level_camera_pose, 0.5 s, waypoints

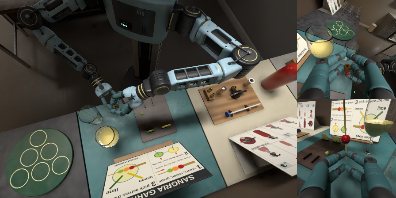R -134 708 199, 61 31 -73, -77 1 -64, 0, tips 18 -6 130, 19 6 130, -19 2 128, -19 -8 129. L -111 564 153, -78 57 -26, -48 -28 84, 0, tips 19 6 130, 19 -7 130, -19 -13 131, -19 18 131. Camera 795, 5 95 32, 100 -5 0
R467677300561531427423501436000t500500500i500500500m500500500r500500500 L472641288422557474452472584000t500500500i500500500m500500500r500500500

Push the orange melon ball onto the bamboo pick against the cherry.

Rt500524485i501461465m500469473r500534474 L470654291422557474452472584000t500498499i500502499m500505499r500495498
